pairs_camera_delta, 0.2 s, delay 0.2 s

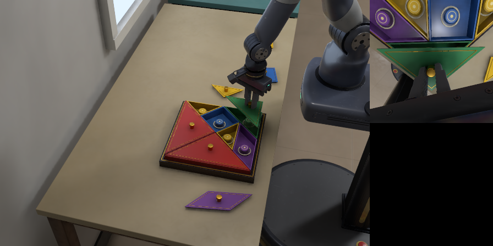R 222 -67 1478, 1 73 68, -72 -47 52, 16. Base. Camera 1075, -2 -73 -68

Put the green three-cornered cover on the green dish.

position x=+0 y=+30 z=+27 rotation rx=-0.3 ry=-0.4 rz=-0.3 grip=-16 | base forward=+0 left=+0 turn_left=+0.0
